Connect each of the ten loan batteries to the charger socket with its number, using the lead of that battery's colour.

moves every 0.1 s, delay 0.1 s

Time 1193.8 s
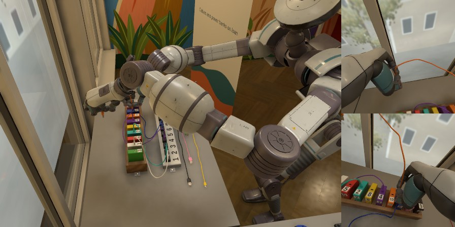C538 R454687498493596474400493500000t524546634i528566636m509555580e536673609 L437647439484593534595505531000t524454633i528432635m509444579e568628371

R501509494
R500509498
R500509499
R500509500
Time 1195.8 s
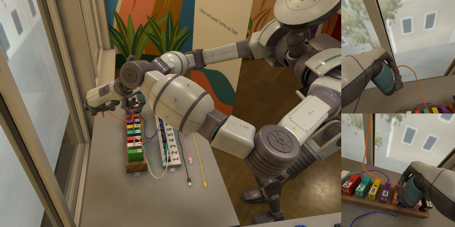C538 R454694496493596474400493500000t518552632i529561634m509556578e537677608 L437647439484593534595506531000t527454634i527432635m509444579e568628371

R500504500
R500503500
R500502500
hold
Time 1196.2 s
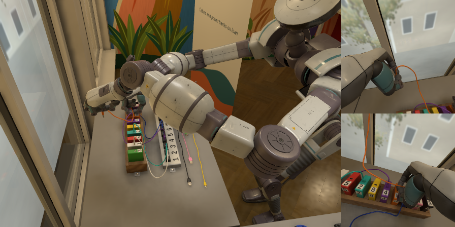C538 R454696496493596474400493500000t518552632i529560634m509556578e537678608 L437647439484593534595505531000t527454634i527432635m509444579e568628371

hold
hold
hold
R500498500 L505489507497501499500
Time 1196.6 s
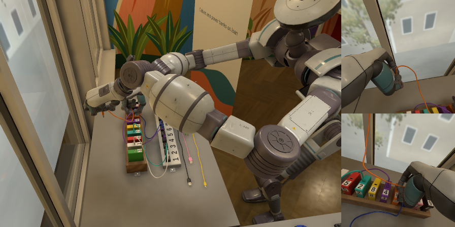C538 R454696496493596474400493500000t518552632i529560634m509556578e537678608 L437647439484593534595505531000t527454634i527432635m509444579e568628371

R500497500t508516490i503486489m500499502 L511479514494502498500
R500496501t506499498i500505498m500498508 L514472518493503498500e494477507
R500497501t505482502i497522501m500500510 L514474518493503497500
R500497500t502479501i496526502m499501509 L513473517493503497500
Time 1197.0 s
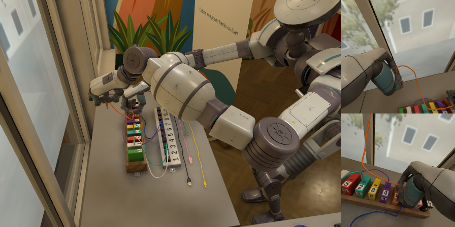C538 R454694496493596474400493500000t521549631i528567633m509555585e537677608 L442637445487596526596505527000t527454634i527432635m509444579e566620374

R500498499t503480502m499500507 L513476516492503497500t502477486
R500498500m500499505 L513475517492504497500
L513474518493504496500
Re500500501 L513474517493503496500e493476513
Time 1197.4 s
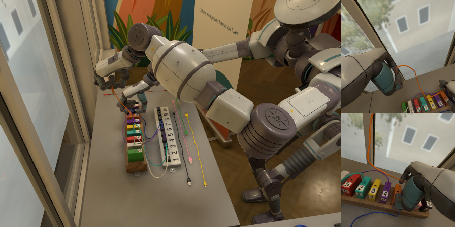C538 R454694496493596474400493500021t524529633i525587635m509554593e537677608 L448627451493599516598504522000t527454634i527432635m509444579e562612379

L513474517493503497500e493475514
L513474517493503497500e493476515
L513475517493503497500
L512477515493503497500
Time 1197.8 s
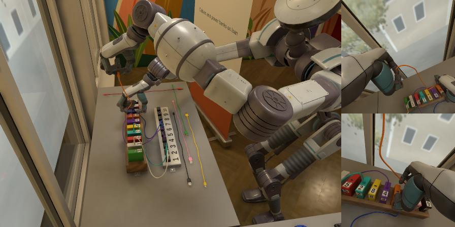C538 R454694496493596474400493500022t524529633i525587635m509554593e537677608 L454616458497600506598501518000t527454634i527432635m509444579e559602384

L511480514494503498500
L507487508
L502496503499500499500
hold
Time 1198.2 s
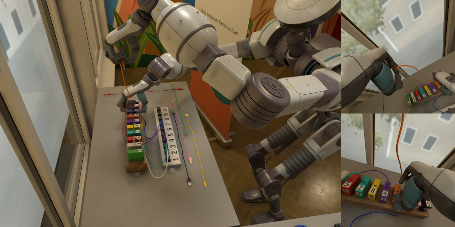C538 R454694497493596474400493500022t524529633i525587635m509554593e537677608 L457610462499600500599501515000t527454634i527432635m509444579e558598388

Lt501477486i505522484
hold
hold
L507495504
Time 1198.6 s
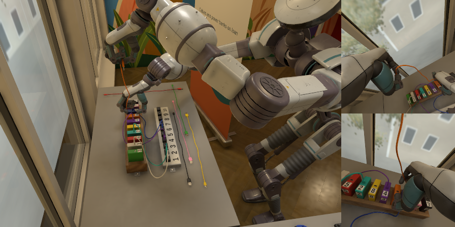C538 R454694496493596474400493500022t524529633i525587635m509554593e537677608 L457610462500600500599500515000t527454634i528432635m509444579e558598388

L514490508
L517487510
L516486511e503489501
L514485510
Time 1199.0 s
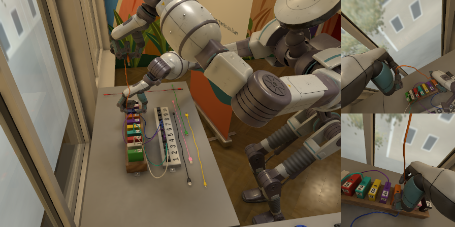C538 R454694496493596474400493500022t524529633i525587635m509554593e537677608 L463606466500600500599500515000t527454634i528432635m509444579e559595388

L511483510
L508481509
L505479508
L502479507
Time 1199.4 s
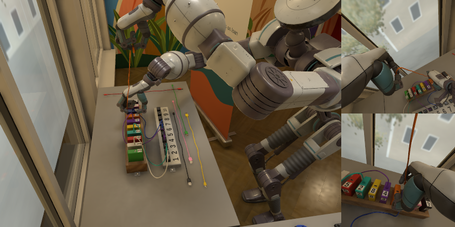C538 R454693496493596474400493500022t524529633i525587635m509554593e537677608 L467598470500600500599500515000t527454634i528432636m509444579e559591391

L500478506
L499477505
Rm499500500 L500476505e500485510
L500477506e500484511
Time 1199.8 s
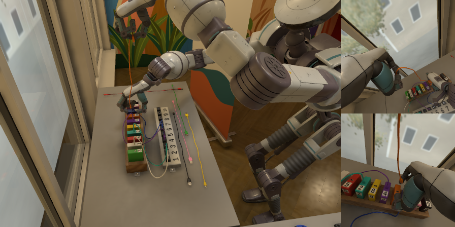C538 R454694496493596474400493500022t524529633i525587635m509554593e537677608 L466588472500600500599500515000t526454634i528432636m509444579e558585395

L500480505e500486510
L499488503
Rm501500500
Lt501477486
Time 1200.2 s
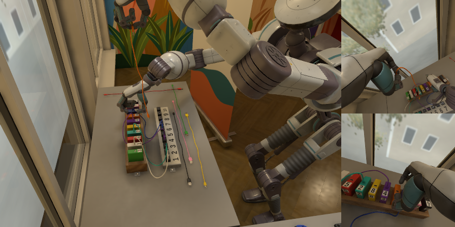C538 R454694497493596474400493500022t524529633i525587635m508554593e537677608 L466582474500600500599500515000t526454634i528432636m509444579e558581398

hold
hold
R500488502i500499500 L494499495
R499476505t500504500i500496500 L487497489
